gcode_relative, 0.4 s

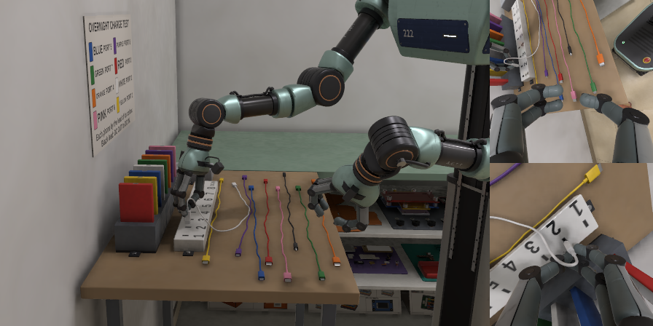R 653 -182 937, 27 10 -96, 81 51 29, 0, tips 0 -6 144, 12 11 147, -12 -1 145. L 446 125 997, 13 -61 -78, -61 57 -54, 22, tips 0 20 129, 12 -19 131, -12 -19 130. Base. Camera 995 999 1398, -37 -89 -27, -92 38 1

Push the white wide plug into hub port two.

T1 G91 G1 X-1.0 Y1.1 Z-8.1
T2 G91 G1 X0.0 Y0.0 Z0.0 A0.0 B0.0 C0.0 S21.4
